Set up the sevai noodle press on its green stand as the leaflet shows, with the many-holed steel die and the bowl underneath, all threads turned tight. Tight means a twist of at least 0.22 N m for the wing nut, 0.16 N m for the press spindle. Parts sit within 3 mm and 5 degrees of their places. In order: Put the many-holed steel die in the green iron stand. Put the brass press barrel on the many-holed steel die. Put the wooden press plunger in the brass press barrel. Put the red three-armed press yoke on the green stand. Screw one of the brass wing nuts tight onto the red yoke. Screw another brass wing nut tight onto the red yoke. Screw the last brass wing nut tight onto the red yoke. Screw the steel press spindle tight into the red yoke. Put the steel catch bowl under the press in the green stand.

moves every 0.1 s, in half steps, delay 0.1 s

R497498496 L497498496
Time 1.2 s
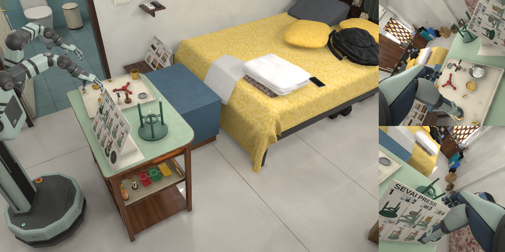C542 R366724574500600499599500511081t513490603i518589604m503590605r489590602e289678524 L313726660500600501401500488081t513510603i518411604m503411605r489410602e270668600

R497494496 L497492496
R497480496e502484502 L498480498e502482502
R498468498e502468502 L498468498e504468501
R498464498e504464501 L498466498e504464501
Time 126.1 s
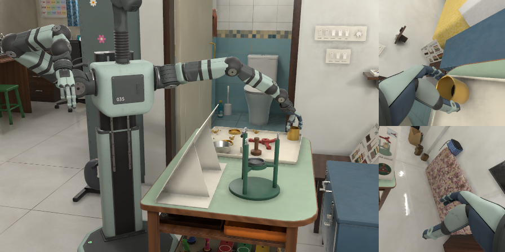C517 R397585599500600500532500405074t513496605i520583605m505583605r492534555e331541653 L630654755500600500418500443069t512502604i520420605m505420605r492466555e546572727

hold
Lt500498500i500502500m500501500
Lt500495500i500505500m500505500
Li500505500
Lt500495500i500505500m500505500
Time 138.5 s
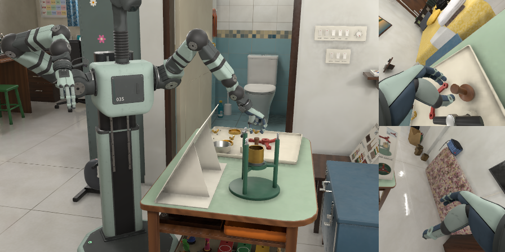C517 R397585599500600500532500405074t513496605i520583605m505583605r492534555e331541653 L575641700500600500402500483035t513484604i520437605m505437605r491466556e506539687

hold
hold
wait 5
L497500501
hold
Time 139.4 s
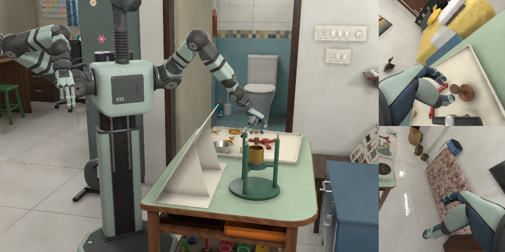C517 R397585599500600500532500405074t513496605i520583605m505583605r492534555e331541653 L575641700500600500402500482035t513484604i520437605m505437605r491466556e507539687

hold
hold
L501514498
L503530495
L502536497
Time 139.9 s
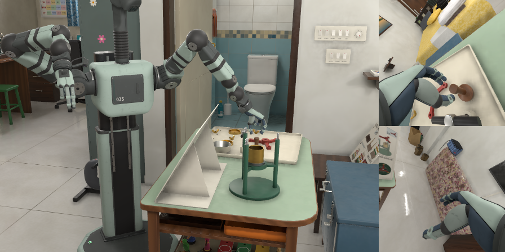C517 R397585599500600500532500405074t513496605i520583605m505583605r492534555e331541653 L575642699500600500402500482035t513484604i520437605m505437605r491466556e507540686

L501530498
L499516502
hold
hold
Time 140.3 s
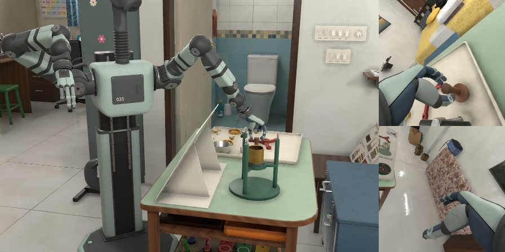C517 R397585599500600500532500405074t513496605i520583605m505583605r492534555e331541653 L576649698500600500402500482035t513484604i520437605m505437605r491466556e510544684

hold
Lt500498500i500501500m500502500
Lt500495500i500505500m500505500
hold
Lt500496500i500505500m500505500
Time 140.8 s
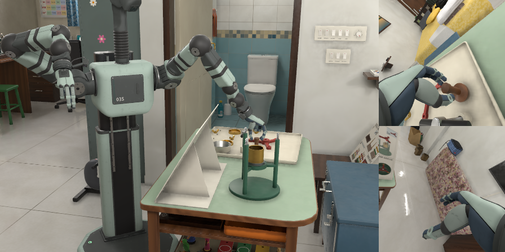C517 R397585599500600500532500405074t513496605i520583605m505583605r492534555e331541653 L576649699500600500402500482031t513483604i520439605m505439605r491466556e510544684

Lt500496500i500505500m500505500
Li500505500m500505500
Lt500496500i500505500m500505500
Lt500501500i500505500m500501500
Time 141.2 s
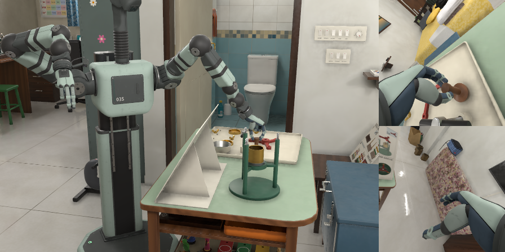C517 R397585599500600500532500405074t513496605i520583605m505583605r492534555e331541653 L576649699500600500402500482021t513478604i520445605m505445605r491466556e510544684

L499500502t500494499i500502500m500502499r500500499
Lt501487496i499504498m500505497r500500497
hold
hold
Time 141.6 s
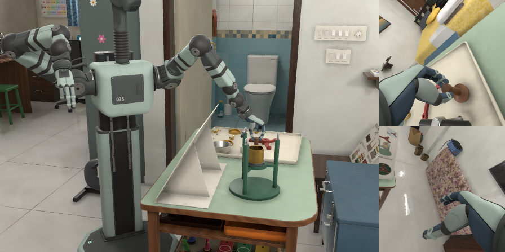C517 R397585599500600500532500405074t513496605i520583605m505583605r492534555e331541653 L575649699500600500402500482018t513477604i520447606m505446605r491466555e510544684

Lt501489497i499506498m500507498r500500498
Li499507498r500500498
Lt501489497r500500498
L500494500
L500474493500502500500t501487497r500500498
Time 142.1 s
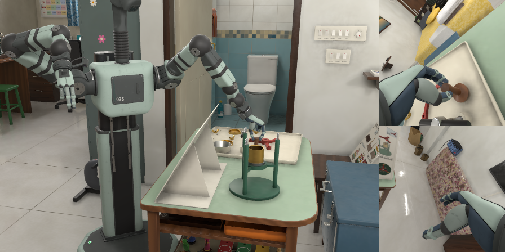C517 R397585599500600500532500405074t513496605i520583605m505583605r492534555e331541653 L575649699500600500402500482017t513476604i520447605m505446605r492466551e510544684

L502448479500504500500m500507497
L504430452500506500500t501486496r500499498
L506422424501508498500i499507498m499508497r500499498
L503424403501508498500
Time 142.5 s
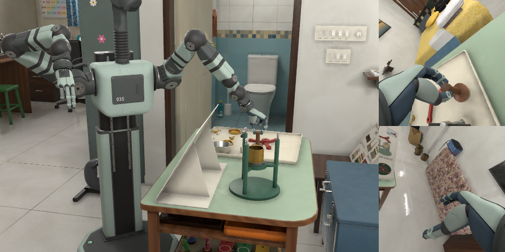C517 R397585599500600500532500405074t513496605i520583605m505583605r492534555e331541653 L576638691500600500401500485017t513476604i520447605m506446605r491466549e504539685

L502430395502510501500t502485496r500499499
L499436392501512503500m500508497r500499499
L497438391500512500500t502484495i498508498r500499499e467502485
L491440389498510499500t501484495
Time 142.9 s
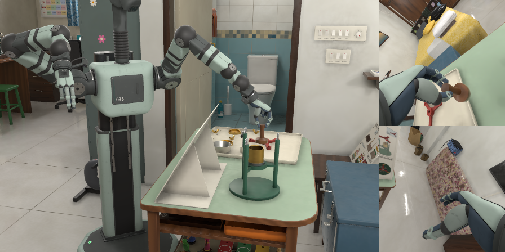C517 R397585599500600500532500405074t513496605i520583605m505583605r492534555e331541653 L577624669500600501400500492017t513476604i520447605m505446605r491464547e495535684

L486444389500510500500
L484444389500512500500
L482446388500512500500
L476448389498512499500
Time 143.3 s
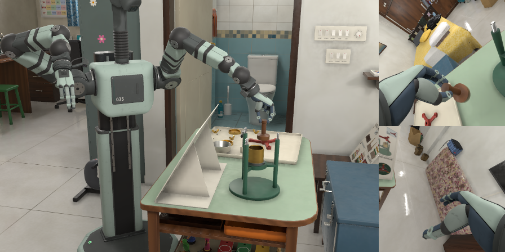C517 R397585599500600500532500405074t513496605i520583605m505583605r492534555e331541653 L574612645500600501400500500017t513476604i520447605m505446605r491464547e490536681

L471452390498512499500
L467456393499512502500
L464464397499512502500
L462478414500510500500
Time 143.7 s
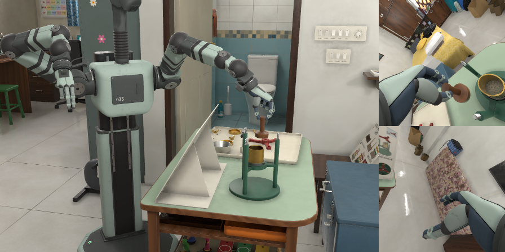C517 R397585599500600500532500405074t513496605i520583605m505583605r492534555e331541653 L567602622500600501400500508017t513476604i520447605m505446605r491464547e490541677

L464492429498508499500
L473510455498506499500
L484522477
L493524493499502502500
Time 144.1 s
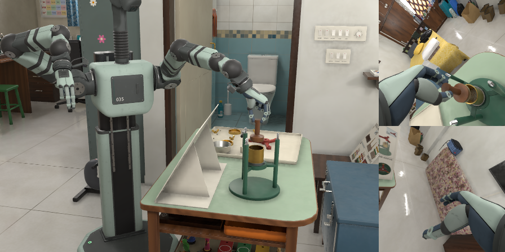C517 R397585599500600500532500405074t513496605i520583605m505583605r492534555e331541653 L561602609501600501401501513017t513476604i520447605m505446605r491464547e490547673

L498516499
hold
hold
hold
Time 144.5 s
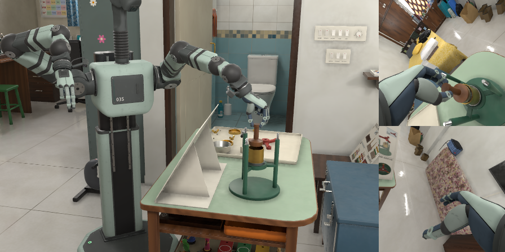C517 R397585599500600500532500405074t513496605i520583605m505583605r492534555e331541653 L560605608500600500401500514017t513476604i520447605m505446605r491464547e491549672

hold
hold
L501498506
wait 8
L501502506
